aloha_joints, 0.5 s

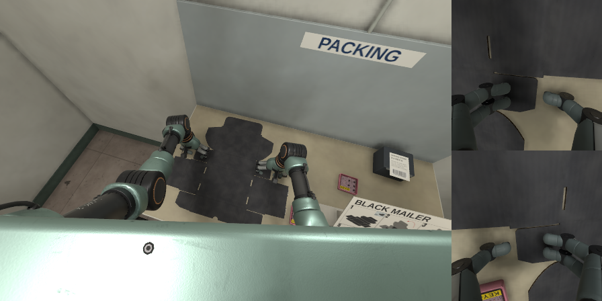R joints 4 -2 77 9 -78 -78, 439 -178 806, 5 18 -98, 24 95 19, 46, tips 0 -32 129, 12 31 130, -12 31 130. L joints 27 -4 44 7 -74 -104, 523 150 806, -5 -18 -98, 24 95 -19, 46, tips 0 32 129, 12 -31 130, -12 -31 130. Torso joints 886. Base. Head 2 62. Camera 117 2 1629, 47 1 -88, 3 -100 0
[0.478, -0.078, 0.768, 0.122, -1.289, -1.818, 0.36, 0.000, 0.032, 0.129, 0.012, -0.031, 0.130, -0.012, -0.031, 0.130, 0.062, -0.039, 1.343, 0.150, -1.358, -1.354, 0.36, 0.000, -0.032, 0.129, 0.012, 0.031, 0.130, -0.012, 0.031, 0.130, 0.886, 0.000, 0.000, 0.000, 0.032, 1.084]

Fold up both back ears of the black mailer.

[0.482, -0.076, 0.751, 0.125, -1.277, -1.822, 0.37, 0.000, 0.032, 0.129, 0.012, -0.031, 0.130, -0.012, -0.031, 0.130, 0.065, -0.041, 1.326, 0.149, -1.344, -1.346, 0.37, 0.000, -0.032, 0.130, 0.012, 0.031, 0.130, -0.012, 0.031, 0.130, 0.886, 0.000, 0.000, 0.000, 0.032, 1.083]
